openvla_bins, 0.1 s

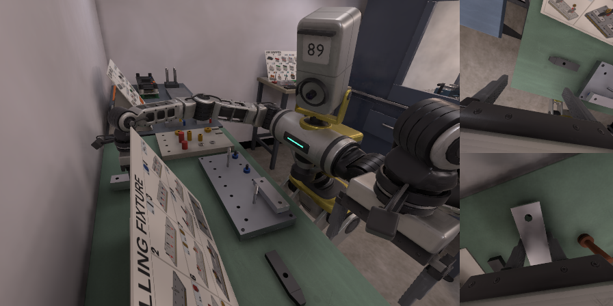R -305 87 722, -5 87 50, -31 -49 81, 40. L 205 160 337, -6 87 50, -47 -47 75, 110. Base. Camera 449, 6 -86 -50

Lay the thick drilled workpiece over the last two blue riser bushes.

128 123 125 128 128 128 54 128 128 128 128 128 128 255 128 128 128
